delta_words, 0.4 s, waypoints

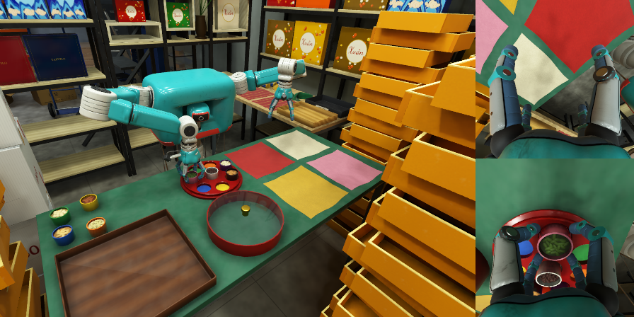R -168 602 845, 0 100 1, 24 -1 97, 62, tips 0 -38 123, 37 0 123, 0 38 123, -37 0 123. L 223 438 1143, 0 100 1, -81 0 -59, 126, tips 0 73 123, 73 0 123, 0 -73 123, -73 0 123. Base. Camera 648, 2 52 85, 100 -4 0

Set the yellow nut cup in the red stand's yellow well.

R left 4 up 38 near 2 open 1t500500500i500500500m500500500r500500500 B500500500
